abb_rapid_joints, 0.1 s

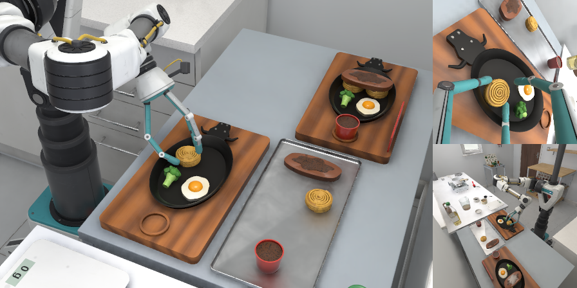R joints 110 32 -107 138 -122 101 8, 463 -137 900, 62 -25 -75, 1 -94 33, 57, tips 0 -37 200, 25 14 198, -33 21 200. Torso joints 283. Base. Camera 857 -993 1763, -27 69 -67, 93 36 0
MoveAbsJ [109.5,31.9,-107.3,137.6,-122.2,100.7,7.6], vmax, fine, tool0;
g_MoveTo 56.8;
Set_thumb [0.0,-37.0,199.6];
Set_index [24.8,14.0,198.3];
Set_middle [-32.8,21.0,199.8];
Set_torso [283.4];
Set_base [0.0,0.0,0.0];

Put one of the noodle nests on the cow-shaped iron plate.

MoveAbsJ [111.0,32.9,-106.3,137.3,-120.8,100.0,5.5], vmax, fine, tool0;
g_MoveTo 63.2;
Set_thumb [0.0,-40.6,199.6];
Set_index [29.8,17.0,198.3];
Set_middle [-36.3,22.5,199.8];
